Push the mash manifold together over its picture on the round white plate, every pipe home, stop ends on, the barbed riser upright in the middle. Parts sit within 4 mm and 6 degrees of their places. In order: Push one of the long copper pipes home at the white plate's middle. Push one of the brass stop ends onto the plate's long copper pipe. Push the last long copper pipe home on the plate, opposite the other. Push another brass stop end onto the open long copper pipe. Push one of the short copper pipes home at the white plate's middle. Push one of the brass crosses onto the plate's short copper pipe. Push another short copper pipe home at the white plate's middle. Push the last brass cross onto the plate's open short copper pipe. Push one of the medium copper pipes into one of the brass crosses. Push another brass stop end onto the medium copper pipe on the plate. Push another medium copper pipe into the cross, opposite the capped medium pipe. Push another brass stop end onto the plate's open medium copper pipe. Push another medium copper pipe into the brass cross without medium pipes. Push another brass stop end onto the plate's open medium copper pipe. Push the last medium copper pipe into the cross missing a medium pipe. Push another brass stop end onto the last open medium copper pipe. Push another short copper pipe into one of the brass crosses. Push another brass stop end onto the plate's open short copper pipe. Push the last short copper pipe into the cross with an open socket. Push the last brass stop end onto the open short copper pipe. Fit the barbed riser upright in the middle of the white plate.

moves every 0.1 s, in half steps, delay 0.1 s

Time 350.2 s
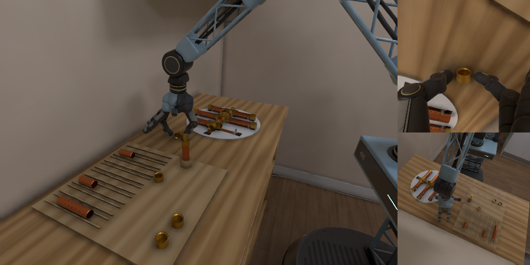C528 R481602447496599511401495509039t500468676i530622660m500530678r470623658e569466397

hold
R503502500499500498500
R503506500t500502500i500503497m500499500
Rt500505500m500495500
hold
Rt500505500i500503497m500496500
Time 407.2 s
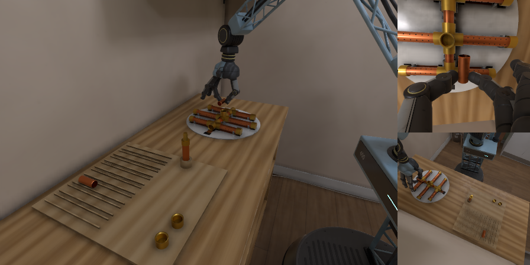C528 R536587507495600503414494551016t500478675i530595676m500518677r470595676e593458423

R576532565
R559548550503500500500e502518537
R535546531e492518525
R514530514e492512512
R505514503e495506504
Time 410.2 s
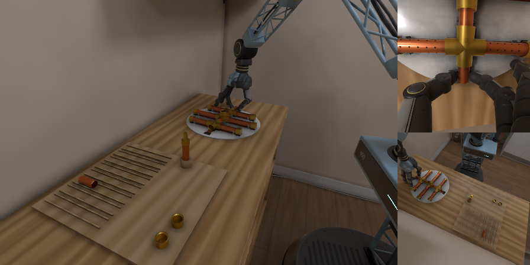C528 R548601515493600503415493553019t500477675i530595677m500520678r470595676e593462430

Rt500496500m500503500
Rt500493500i500510495m500507500r500510495
R500498500t500497500i500516491m500503500r500516492
R500486500t500496500i500518489m500505500r500517490
R500468500t500496500i500516489m500505500r500516489
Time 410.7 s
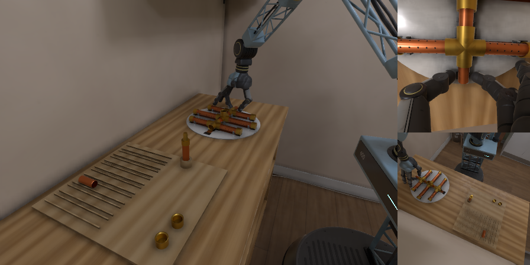C528 R548601515493600503415493553029t500472676i530605671m500524678r470606671e593462430

R501442502i500514490r500513490
R502422499i500511492r500511491
R499410493i500507494r500507494
R495410481498500501500i500503497r500504496
R485428456494498505500i500501499
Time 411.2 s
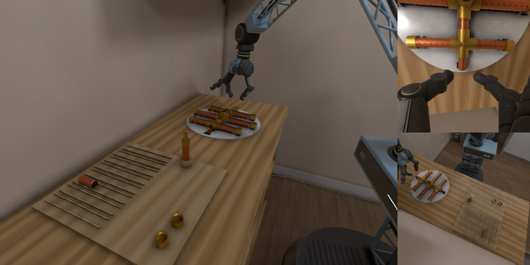C528 R548581513493600503415492553037t500468676i530621660m500529678r470623658e599455422

R477450426489498506500i500505496r500502499
R468474400488498507500i500505496r500501500
R464492385485496507500i500503497e516474453
R464498382485496507500r500499501
R461500382485496507500
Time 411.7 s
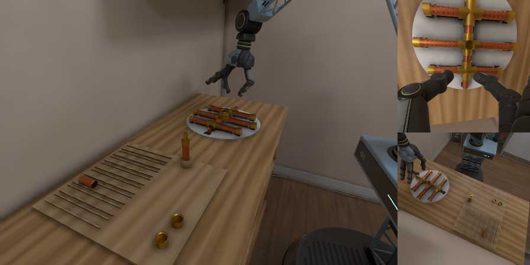C528 R540574489487599493415492551037t500468676i530623659m500529678r470625657e605447411

R461500382485496510500i500503497
R463500384485496510500
R461502382483496508500
R461500382483496508500
R461500382485498510500
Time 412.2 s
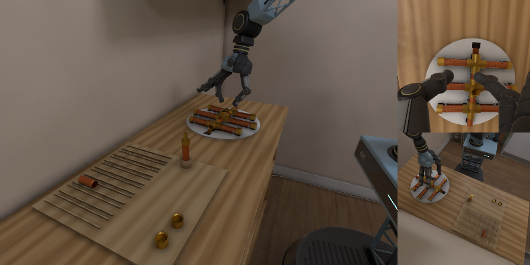C528 R530574458480596480413492549037t500468676i530622659m500529678r470625657e610443402

R461500382485498510500
R463500384483496508500
R461500385483496508500
R461500382485496510500
R461500382485496510500
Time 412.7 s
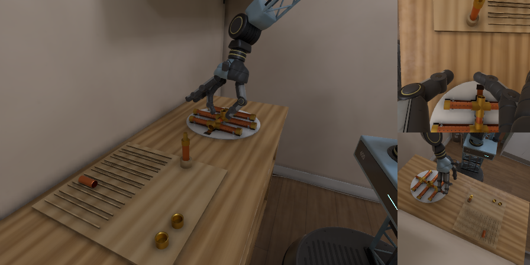C528 R520574430474591469413492548037t500468676i530622659m500529678r470625657e612441397

R463500384485496510500
R463500384483496508500
R461500382483496508500
R461502382483496508500
R463502384485496510500
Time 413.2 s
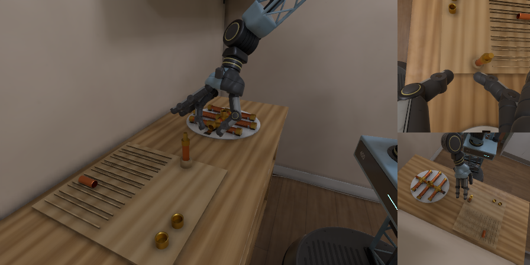C528 R510574399469584456412492546037t500468676i530622659m500529678r470625657e612440393

R461500385485496510500
R461500382483498508500
R461500382483498508500
R461500382485496510500e472510484
R461502385485496510500
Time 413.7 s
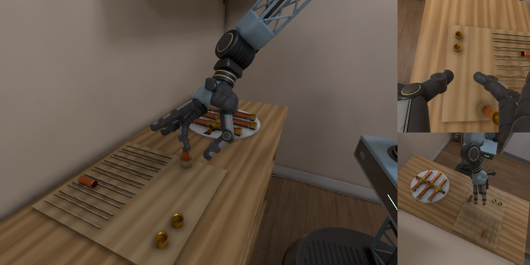C528 R501574368465576445411492545037t500468676i530622659m500529678r470625657e607441390

R461504388486496508500
R464510398486498508500
R473528425489498506500
R484548451493500503500
R491564479
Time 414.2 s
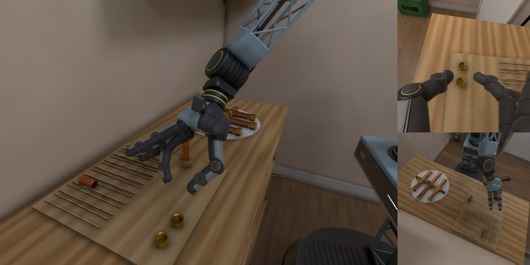C528 R492579343463567436410491543037t500468676i530622659m500529678r470625657e595446388

R496570495
R497556503498500501500
R500536503
R502516499
hold
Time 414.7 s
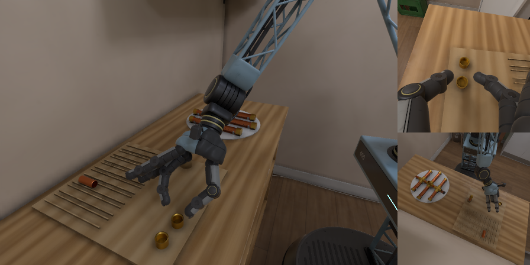C528 R492591342462566435410491543037t500468676i530622659m500529678r470625657e587452392

hold
hold
R499510506
R499520508502500499500
R498532507
R500536503
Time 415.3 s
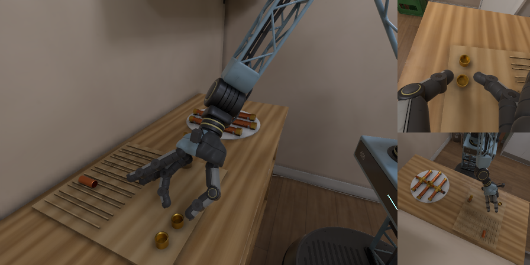C528 R492594343462567436410491543037t500468676i530622659m500529678r470625657e585453393

R500536500
R501528502t500501500i500502498m500499500
R500516500t500504500m500496500
R500508500
Rt500504500i500503497m500496500
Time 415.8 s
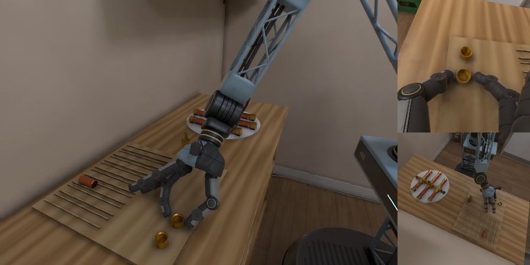C528 R491601343463567436410491543034t500470676i530622660m500527678r470625657e579457395

Rt500504500m500496500
Rt500504500m500496500
Rt500504500m500496500
Rt500504500m500496500
Rt500502499m500497499
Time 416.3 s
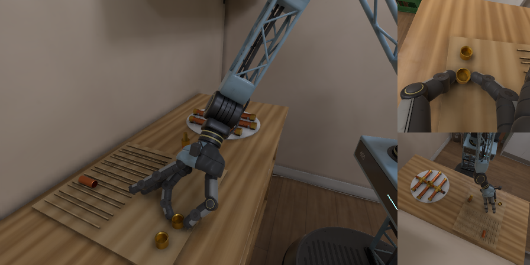C528 R492601343463567436410491543026t500474676i530621660m500523678r470625657e579457395

Rt500507498i500501499m500489496r500497503
Rt500512495i500497503m500481492r500493506
R501494502t500514495i500493506m500480492r500492507
R501482502t500514495i500492506m500480492r500492506
R500458500t500509498i500492506m500487496r500492506
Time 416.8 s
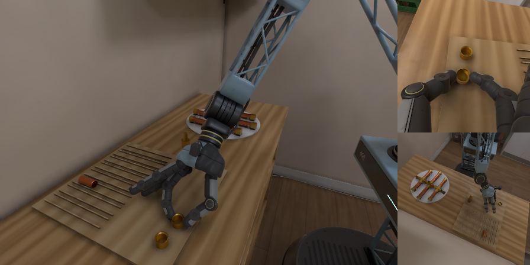C528 R491601343463567436410491543022t500475675i530618663m500521677r470619662e580457395

R500434500t500505499i500493505m500492498r500492506
R500414500i500494504r500492505
R502406499i500497502r500493505
R499402498t500506498i500498501r500496502
R500402500i500498501r500496502
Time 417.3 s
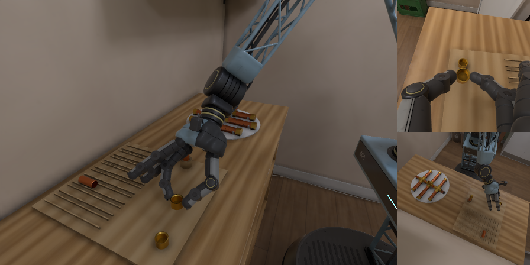C528 R492581343462567436410491544023t500475676i530608670m500521678r470607671e595446389

R500408516503498497500r500499501
R498420535511496494500i500497502r500496502
R491442569522494490500t500507498i500496502m500489497
R490466596531492488500t500509497m500487495r500502499
R488486615537492485500t500510497i500498501m500485495
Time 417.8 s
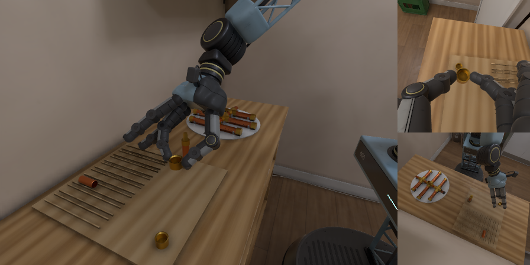C528 R491562350466573441409491541023t500475676i530604672m500521678r470600675e606441385

R487498621541492485500t500512496i500498501m500483494
R487502624543492486500t500513496i500497501m500481493
R487504624543490486500t500514495i500498501m500480492e470510488
R487502624544490488500i500498501m500479492
R487504621544490488500t500514495i500497501
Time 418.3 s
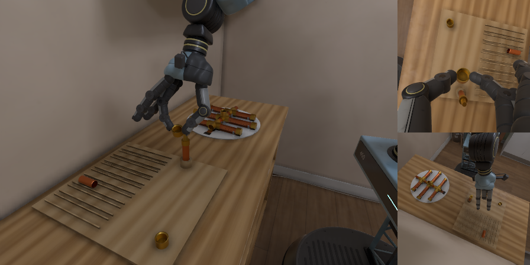C528 R489561381480592468405490531022t500475676i530599675m500521677r470606672e603442383

R488504622545492489500
R488506622545492489500
R489506620545492492500i500498501
R488506622546492494500
R488506622546490494500
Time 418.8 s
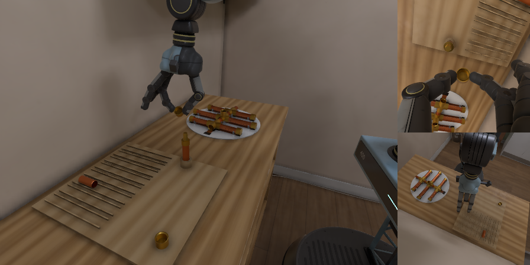C528 R486562413490599503403489520021t500475675i530596676m500520677r470606672e595446382

R487506621546490494500
R490512621546492496500
R491518620546492496500
R491538610542492497500
R490558596537492498500
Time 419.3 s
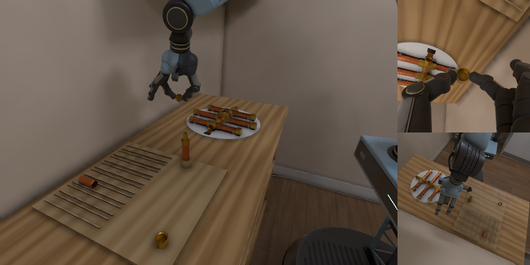C528 R483564449493590543401488507021t500475675i530595677m500520677r470606672e583452379

R495574563526494500500
R498582532516496500500
R500588513
R500588503
R503584500
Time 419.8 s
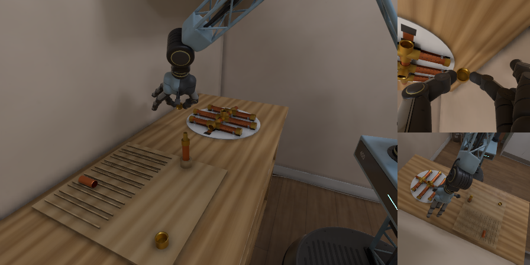C528 R482580461491582556401488502021t500475675i530595677m500520677r470606672e573459376

R500576500
R500558500
R502538499t500510497i500499500m500486496
R502516499t500509497m500488496
Rt500506498m500491497r500501499
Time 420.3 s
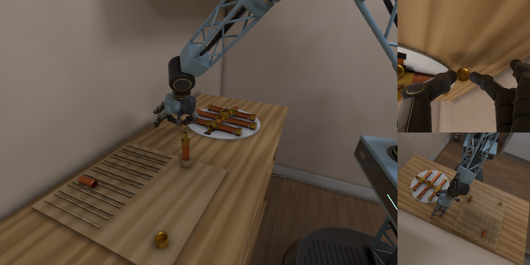C528 R482597461491582556401488502022t500475675i530594677m500521678r470606672e565467375

R500500500
hold
Ri500501500
R500502500
R500508500
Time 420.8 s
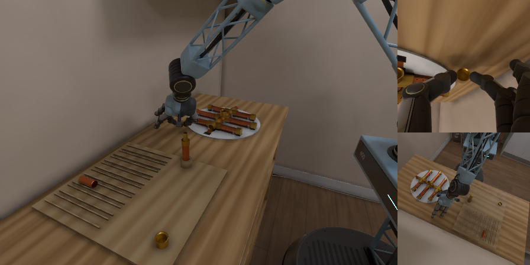C528 R482598461491582556401488502023t500475676i530594676m500521678r470602674e564467375

R500516500
R500522500500502500500
R500520500
R500514500
hold
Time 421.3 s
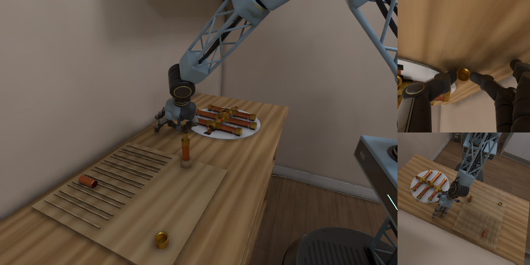C528 R482602461492582556401488503023t500475675i530595677m500521678r470602674e562470374

Rt500507498m500489496r500506496
Rt500508497m500487495
Rt500510497m500485495
Rt500512496m500482493
R500504500t500513495m500480492
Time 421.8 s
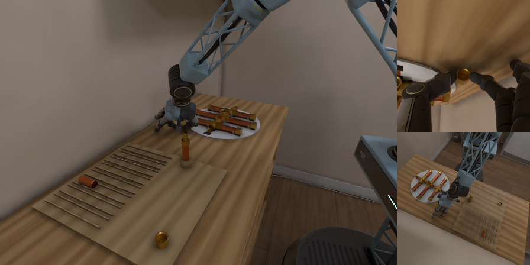C528 R482602461491582556401488503022t500476675i530595677m500521678r470603673e562470374

R500506500t500514495m500479492
hold
hold
Rt500507498m500489496r500502499
Rt500499500m500499500r500501500
R500504500m500501500
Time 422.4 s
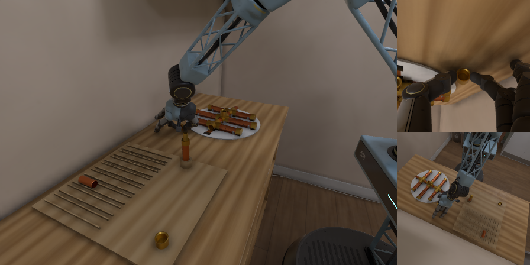C528 R482603461492582556401488503022t500476675i530595677m500521678r470603673e561470374

Rt500499500
Rt500498500m500500499r500499501
Ri500502499m500500499r500500501
R500502500t500493501i500505497m500505500r500503498
Rt500490501i500517491m500507500r500511492
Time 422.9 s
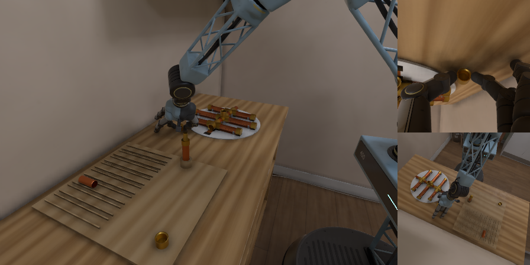C528 R482603461492582556401488503025t500475675i530595676m500524678r470604673e561470374

R501500502496500501500t500489501i500519489m500507500r500516488
R503498503490500500500t500489501i500519488m500503500
R503498507478502498500t500490501i500513490r500512491e517488556
R503498510468502495500t500493501i500510492e519490577
R500498513458502496500t500495501i500506494r500505496e519494593
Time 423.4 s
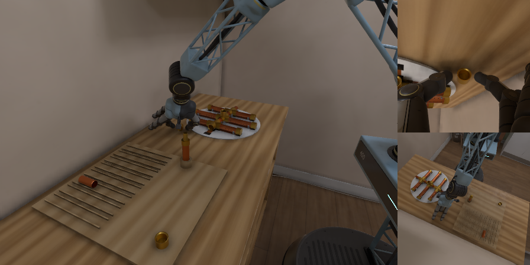C528 R482602461492586550401489504042t500465675i530618663m500531678r470614666e563468380

R500498516451502496500t500497501i500504496r500505496e517502597
R499498514452502498500t500500501i500502498r500505496e510512589
R498500510460502499500t500503500r500505496e508514573
R499500506474502500500t500504500r500505495
Rt500504500r500504496
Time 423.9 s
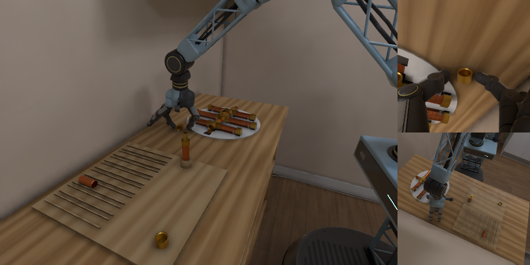C528 R482602463497599514401496509044t500463676i530625657m500531678r470621660e566470403

R500500500496500501500t500504500r500504496
hold
R501500502
hold
hold
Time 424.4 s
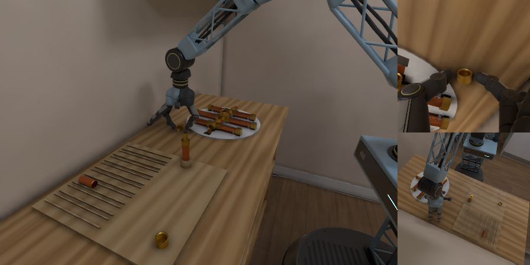C528 R482602463496599511401495509040t500468676i530625657m500531678r470621660e567470404

R498500501500502500500r500505496
R497502503500506500500t500501500r500504497
Rt500505500m500496500
R500502500
Rt500505500m500496500
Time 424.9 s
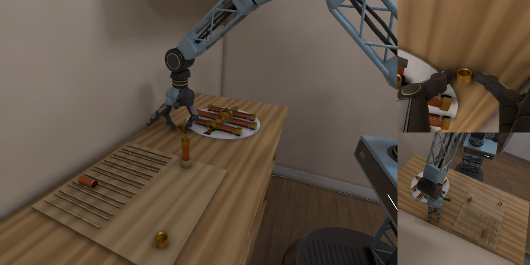C528 R482603464497599511401495512036t500470676i530625657m500529678r470624658e566471404

R500500500t500505500m500496500
Rt500505500m500496500
Rt500505500m500496500
Rt500505500m500496500
Rt500503499i500499501m500496499r500501499
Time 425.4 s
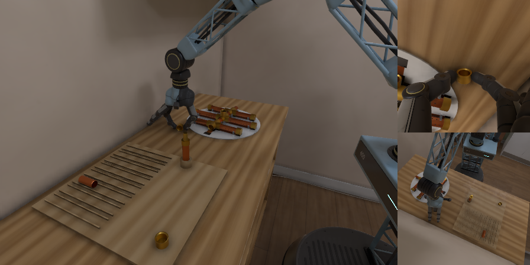C528 R482603464497599511401495512025t500476676i530625657m500525678r470623659e566471404

Rt500506498i500494505m500490497r500498502
Rt500509496i500493506m500485494r500494505
R500498500i500492506r500491507
R500492500t500510496i500492506m500485495r500491507
R503472503t500510497i500492506r500494505
R507450505i500492505r500497502
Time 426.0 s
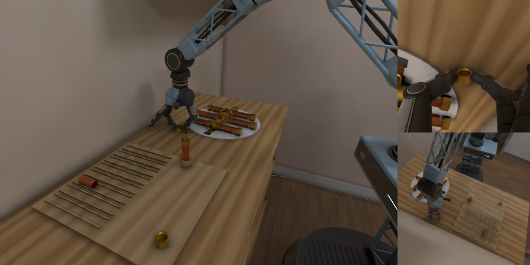C528 R482602464497599511401495512023t500477676i530616664m500523677r470612668e566471404

R522438518500504500500i500492505
R543442534499508498500i500492505r500498501
R566458557499512498500i500492505r500497502
R582478570500514500500i500492505r500497502
R592492575500516500500i500492504r500496502
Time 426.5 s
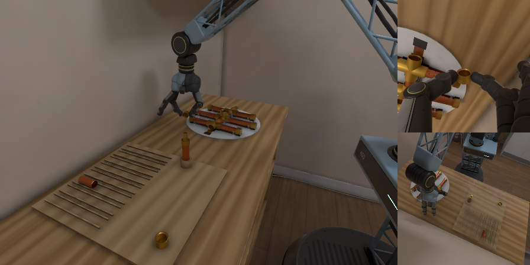C528 R492589472498599511402496518023t500477676i530603672m500523677r470607671e577462406

R593496577500516500500r500498501
R594496578499516498500
R593498577499516498500i500497501r500497501
R593496577500516500500
R593496577502516499500
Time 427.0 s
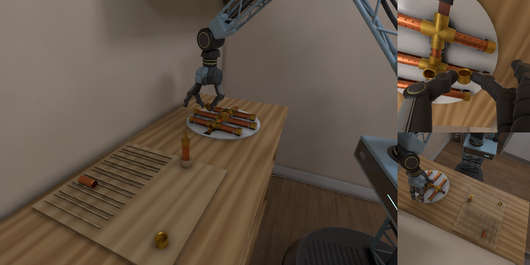C528 R514588490499599511405496531023t500477676i530596676m500523677r470604673e584459412

R593496577502516499500r500495502
R591498578500516500500
R593504577500518500500r500495502
R593512577502516499500
R578530565502514499500
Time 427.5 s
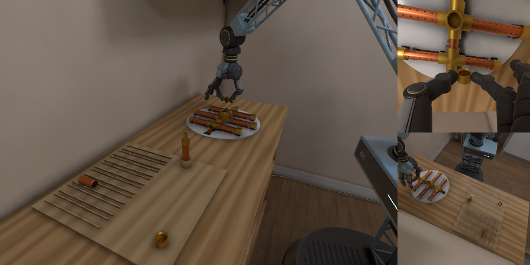C528 R538588510500599511411495544023t500477676i530594676m500523677r470597675e592458420

R564546554500512500500
R539548533
R518534516
R504516502502500499500
hold
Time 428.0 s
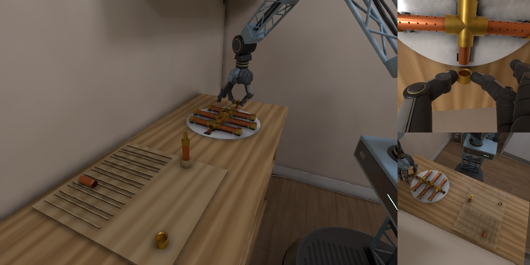C528 R552597522501599511414496551023t500477676i530594676m500523677r470595676e593462430

hold
hold
R497506497
R495512494501500502500
R496516495
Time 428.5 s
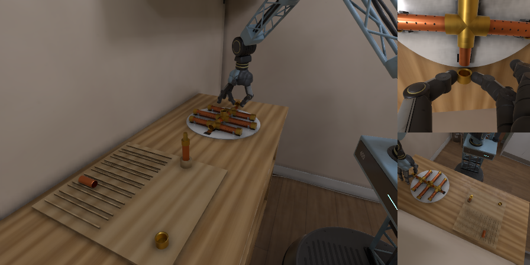C528 R552599521502599511414496552023t500477676i530594676m500523677r470595676e592462429

R499514496
R499512496
R498506494
R494502489
R492502486
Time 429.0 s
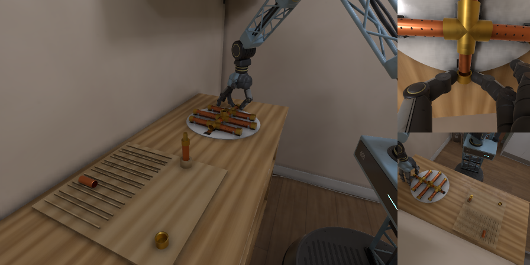C528 R551601520501599512415495552023t500477676i530594676m500523677r470595676e592463429

R489502483
R489502483
R492502486
R494502489
hold
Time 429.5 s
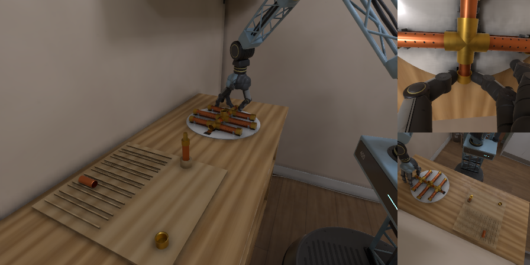C528 R549601517501599512414495552023t500477676i530594676m500523677r470595676e591462427

hold
hold
Rt500505498m500493498
Rt500499500m500499500
Rm500501500
Rt500499500
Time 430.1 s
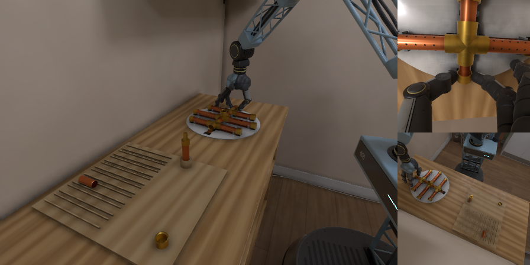C528 R549601516501599512414495552024t500477676i530594676m500524678r470595676e591462427

Rt500499500m500500499
Rt500498500m500500499
Rt500493500i500502499m500504500r500502499
R500500500i500510495m500502500r500510495
R500494500t500490500i500514493m500505500r500514493
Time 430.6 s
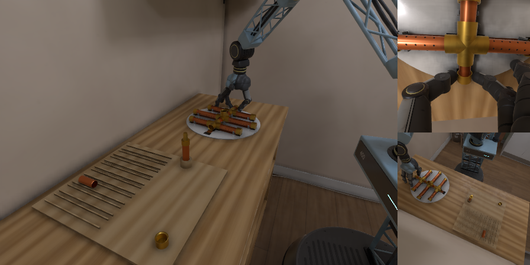C528 R549601516501599512414495552028t500475675i530594676m500526677r470595676e591462427

R500482500t500487500i500520489m500507500r500519489
R497458497500498500500t500488500i500518488m500510500r500517488
R491438489500492500500t500490500i500514490m500512500r500514490
R474436467500480500500t500493500i500506495r500509493
R453448445500466500500i500508493r500506495e513474462
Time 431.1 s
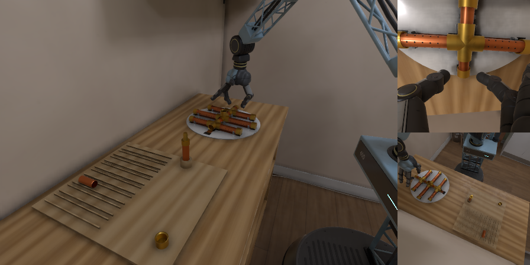C528 R547592515501599512412495548056t500459675i530618663m500539678r470621660e595457422

R435472426497452500500i500505495m500501501e507480464
R425488414497444500500
R421498412497442500500
R419498409499440498500
R419500409499440498500
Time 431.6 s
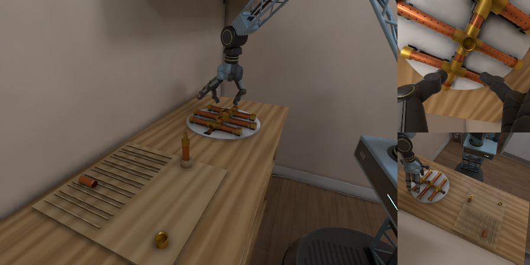C528 R529587494496599510400496505062t500456675i530624657m500541678r470624657e595453415

R420500408497440500500
R422500409497442500500
R420500410497442500500
R419498409497440500500
R420500410499440498500
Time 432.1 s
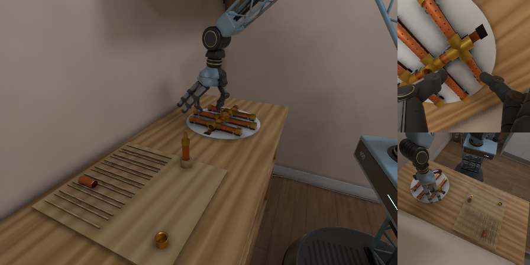C528 R511587473494600506410497457061t500456675i530624657m500541678r470624657e593453412

R422500409499442498500
R419500409499442498500
R419500409497440500500
R419500409499440498500
R419500409499442498500
